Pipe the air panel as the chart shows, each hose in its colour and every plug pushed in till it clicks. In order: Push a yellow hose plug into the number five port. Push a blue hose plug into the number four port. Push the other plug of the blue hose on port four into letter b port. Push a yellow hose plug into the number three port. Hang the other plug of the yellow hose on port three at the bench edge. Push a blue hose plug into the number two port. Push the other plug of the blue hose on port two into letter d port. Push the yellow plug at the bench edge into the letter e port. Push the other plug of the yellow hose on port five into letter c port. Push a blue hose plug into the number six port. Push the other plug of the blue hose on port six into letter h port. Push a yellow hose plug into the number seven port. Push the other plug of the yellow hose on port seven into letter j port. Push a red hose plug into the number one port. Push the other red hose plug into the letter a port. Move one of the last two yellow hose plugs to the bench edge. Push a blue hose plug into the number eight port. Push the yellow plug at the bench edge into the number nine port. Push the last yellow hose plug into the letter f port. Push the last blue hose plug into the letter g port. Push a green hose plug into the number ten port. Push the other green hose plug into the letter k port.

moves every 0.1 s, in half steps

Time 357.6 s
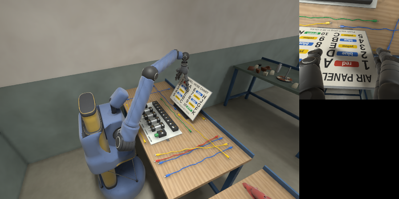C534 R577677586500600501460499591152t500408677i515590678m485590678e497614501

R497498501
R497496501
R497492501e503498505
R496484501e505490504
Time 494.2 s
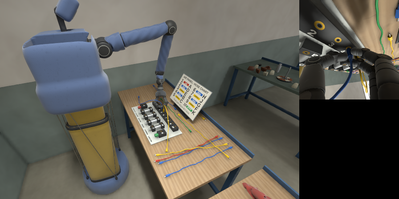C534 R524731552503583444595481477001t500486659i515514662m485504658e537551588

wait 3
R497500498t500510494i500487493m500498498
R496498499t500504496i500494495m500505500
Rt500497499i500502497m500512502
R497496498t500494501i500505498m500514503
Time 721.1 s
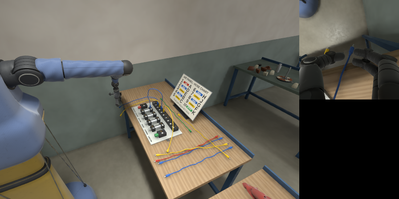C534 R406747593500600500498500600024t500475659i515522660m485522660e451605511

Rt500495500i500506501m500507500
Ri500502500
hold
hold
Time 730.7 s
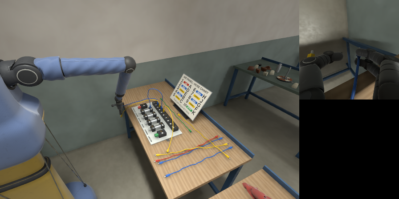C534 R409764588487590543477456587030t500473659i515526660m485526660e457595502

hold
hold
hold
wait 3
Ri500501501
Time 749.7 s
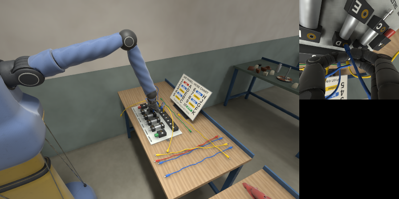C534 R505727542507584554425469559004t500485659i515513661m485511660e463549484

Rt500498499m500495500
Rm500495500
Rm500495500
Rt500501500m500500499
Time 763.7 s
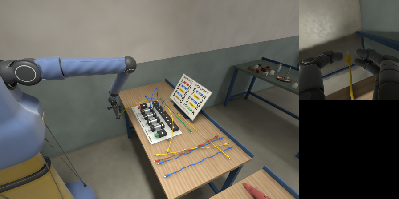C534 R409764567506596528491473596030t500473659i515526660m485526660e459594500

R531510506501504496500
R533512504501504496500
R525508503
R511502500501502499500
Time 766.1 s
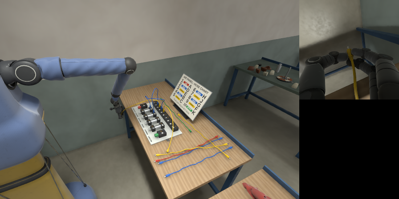C534 R415767568509596528493472596000t500486658i515515662m485503656e459596499

Rt500504498i500491496m500502502
Rt500503499i500492497m500503503
Rt500502499i500493497
Rm500503502
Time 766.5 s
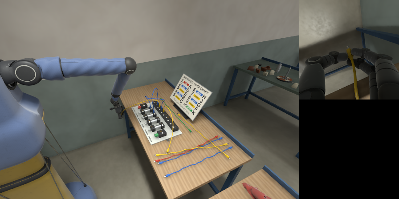C534 R415767568509596528493472596001t500486658i515514662m485504658e459596499

Rt500502499
Ri500494497
hold
Rt500501499m500502501
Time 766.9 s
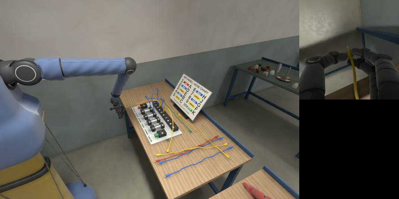C534 R415767568509596528493472596002t500486659i515514662m485506658e459596499

hold
R500494497
R499480499
R497460497t500502500i500496498m500501501
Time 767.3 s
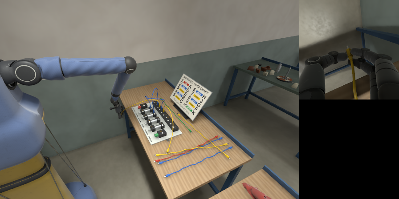C534 R416766568509595528493472596003t500485659i515513662m485507659e459595499

R496436496500498497500
R497418492500496494500
R497396489500494494500
R501382484500494492500
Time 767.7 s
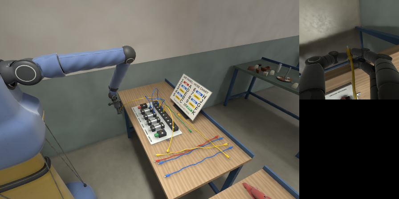C534 R415747567512595529489472595003t500485659i515513662m485508660e458578503

R510378479500494492500
R514380472499494490500
R525384463499492490500
R535390456500492489500e458358511
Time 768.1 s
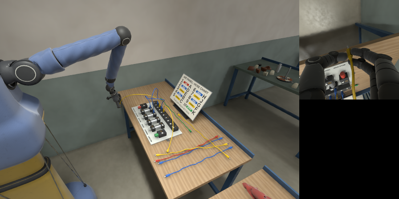C534 R419723561517594530483473595003t500485659i515513662m485508660e452548507

R550402445500490489500
R559416435499490487500
R571432426499490487500
R578444422499492487500
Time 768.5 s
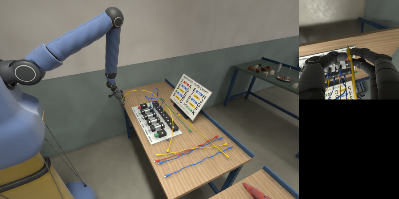C534 R432707547524592531474475593003t500485659i515513662m485508660e443522506

R586456422499492487500
R592468425499492487500e483462489
R598482431499492487500e493482493
R605496441499492487500e504504496
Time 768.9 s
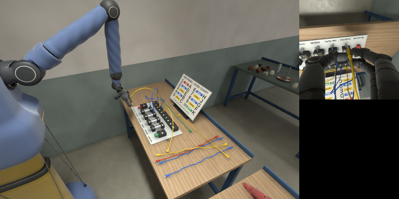C534 R452702533530590532466479592003t500485659i515513662m485508660e439512503

R610510458500492489500e516524499
R613526475500492489500e523544503
R610542492499494490500e531562506
R600554501499494490500e537576506
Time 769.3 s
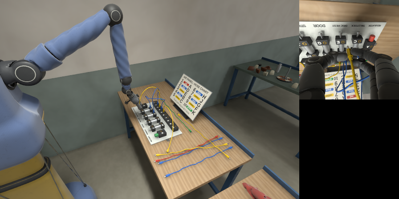C534 R473708529534588533461482590003t500485659i515513662m485508660e443519503

R576562506500496492500e537582506
R548562506500498494500
R523552503
R507536499500500497500
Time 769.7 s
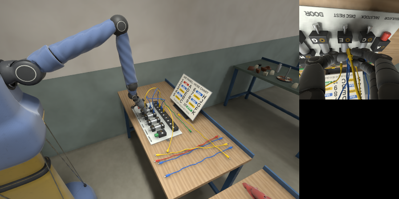C534 R486721531536587533458484589003t500485659i515513662m485508660e449532504

R500518497
hold
hold
hold
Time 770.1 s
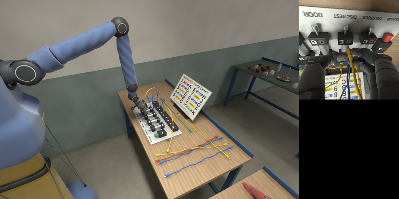C534 R485723531537587533458484589003t500485659i515513662m485508660e450535504

R499498499
hold
R499498499
R497498497
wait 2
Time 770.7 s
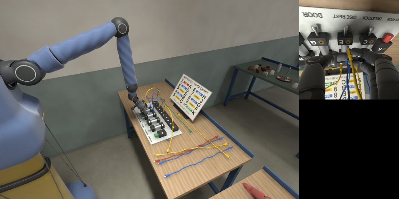C534 R485723531537587533458484589003t500485659i515513662m485508660e450535504

hold
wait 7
R497506497504500504500
R496514496506500508500
R497512494504498507500
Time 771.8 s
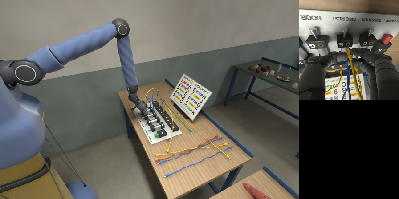C534 R485726530534587535458481589003t500485659i515513662m485508660e451537503

hold
hold
R497496497
hold
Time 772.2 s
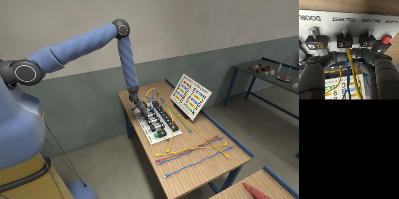C534 R485726531533587536458480588003t500485659i515513662m485508660e451538503

hold
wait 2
R497502497503500500500
R497506497507502499500
R499506499
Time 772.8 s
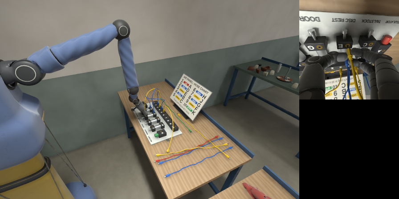C534 R485727531534587537458478588003t500485659i515513662m485508660e452539503

R500504500503500500500
R500504500
R501504499
R500504500
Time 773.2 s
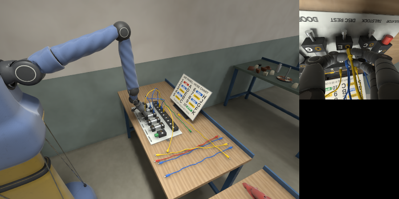C534 R485728531534586538458477588003t500485659i515513662m485508660e453541503

R499502499
hold
hold
hold
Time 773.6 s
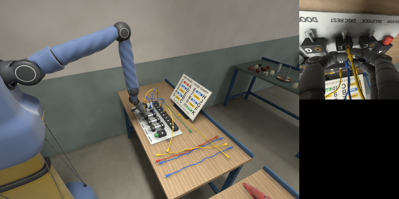C534 R485729531534586538458477588003t500485659i515513662m485508660e453542503

hold
hold
hold
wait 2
Rt500504498i500495498m500499500
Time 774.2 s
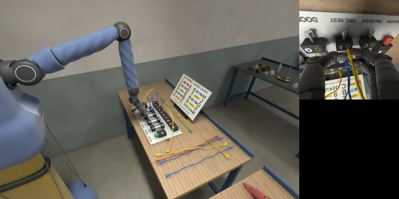C534 R485729531534586538458477588003t500485659i515513662m485508660e453542503

R500498497t500506496i500492496m500497498
Rt500510494i500490495m500494497
Rt500511493i500488493m500493496
Rt500511493m500495497
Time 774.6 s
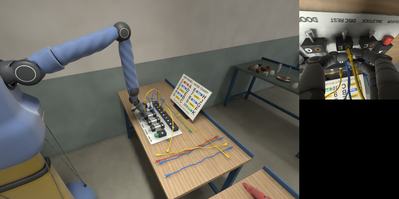C534 R485729531534586538458477588001t500485659i515514662m485505658e453542503

Ri500487492m500495497
R499500499t500511494i500487493m500497499
R499504499t500509495i500489494m500499500
R500508497t500510495i500488494m500499500
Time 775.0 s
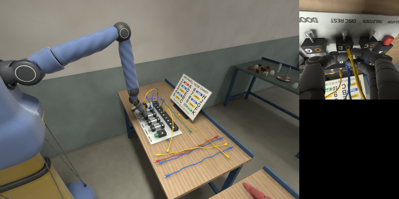C534 R485729531534586538458478588000t500486659i515514663m485503657e453542503

R501510499t500511494i500486493m500498499
R500510500t500511493i500485492m500497499
Rt500511493
hold
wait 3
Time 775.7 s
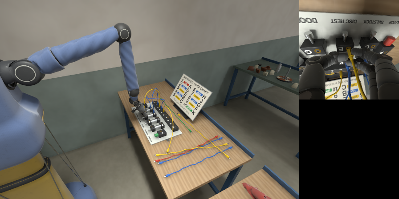C534 R485730531533586538458478588000t500487659i515514663m485502657e453543503

hold
R499500499t500510494i500486492m500499499
R500498497t500503497i500493495m500506501
Rt500496500i500501497m500513503
R499496499t500493500i500504497m500516503
R500490500504498501500t500493501i500504498m500515504
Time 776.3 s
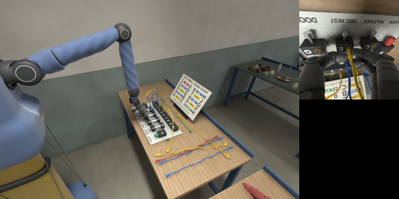C534 R485731531533586538458477588008t500483658i515515660m485512659e453543503

R500484503510498504500
R501480504513496504500t500499500m500502500
R500482503511496506500
R501488501507498504500
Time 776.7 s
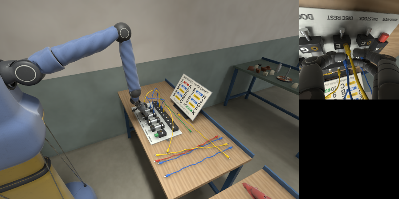C534 R485727532529584545457470585017t500480659i515519660m485519660e453543502

Rm500499500
R500496497503500500500
hold
hold
